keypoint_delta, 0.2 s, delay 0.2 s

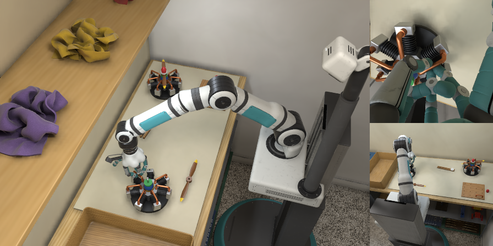R -205 1364 945, 11 99 -8, 68 -1 73, 6, tips 0 -11 146, 110 -36 130, 6 9 147, -7 9 147, 20 7 93. Base. Camera 1487, 0 74 67, 100 0 0

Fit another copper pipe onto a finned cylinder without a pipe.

R506502493495501513487502504t500509495i501499499m494492495r505492495l500500501 B500500500
